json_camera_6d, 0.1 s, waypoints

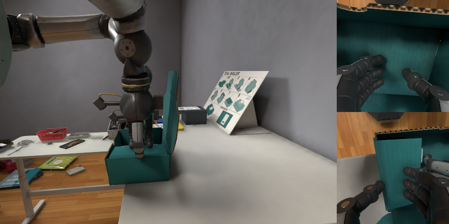R -69 89 454, 1 94 34, -10 -34 94, 30, tips 0 -23 144, 23 26 146, 0 25 146, -23 24 146. L -80 123 592, 2 98 21, -11 -21 97, 30, tips 0 25 145, 23 -24 147, 0 -23 147, -23 -23 147. Base. Camera 269, -1 -98 -22
{"right": {"position": [-0.069, 0.089, 0.454], "rotation": [-0.995, 0.041, -0.088, -0.096, -0.335, 0.937], "gripper": 0.030, "thumb": [0.000, -0.023, 0.144], "index": [0.023, 0.026, 0.146], "middle": [0.000, 0.025, 0.146], "ring": [-0.023, 0.024, 0.146]}, "left": {"position": [-0.080, 0.123, 0.592], "rotation": [-0.994, 0.045, -0.102, -0.109, -0.208, 0.972], "gripper": 0.030, "thumb": [0.000, 0.025, 0.145], "index": [0.023, -0.024, 0.147], "middle": [0.000, -0.023, 0.147], "ring": [-0.023, -0.023, 0.147]}, "base": [0.000, 0.000, 0.000]}

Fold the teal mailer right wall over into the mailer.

{"right": {"position": [-0.070, 0.091, 0.454], "rotation": [-0.995, 0.040, -0.088, -0.096, -0.339, 0.936], "gripper": 0.027, "thumb": [0.000, -0.022, 0.144], "index": [0.023, 0.023, 0.145], "middle": [0.000, 0.023, 0.145], "ring": [-0.023, 0.023, 0.146]}, "left": {"position": [-0.081, 0.128, 0.593], "rotation": [-0.994, 0.041, -0.103, -0.110, -0.215, 0.970], "gripper": 0.032, "thumb": [0.000, 0.025, 0.146], "index": [0.023, -0.027, 0.147], "middle": [0.000, -0.023, 0.147], "ring": [-0.023, -0.022, 0.147]}, "base": [0.000, -0.001, 0.000]}
